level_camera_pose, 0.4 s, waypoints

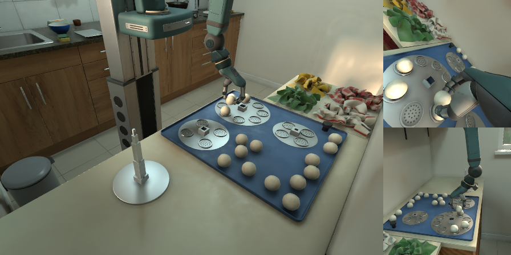R 180 422 793, -7 100 4, 84 8 -54, 33, tips 15 20 124, 21 68 125, 4 67 125. Base. Camera 494, 2 59 81, 100 -3 0
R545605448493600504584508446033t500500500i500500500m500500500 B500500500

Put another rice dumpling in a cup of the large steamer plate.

R539609461492600504588509453018t500504500i500498499m500499500
